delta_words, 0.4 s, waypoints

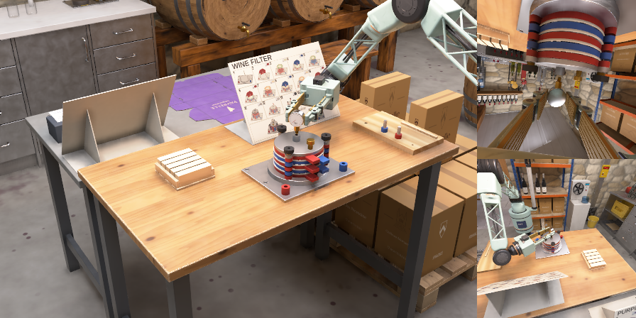R 173 726 1582, -43 1 -90, 90 1 -43, 48. Camera 899, -1 48 88, 100 2 0

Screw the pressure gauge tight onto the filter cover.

R down 9 close 10
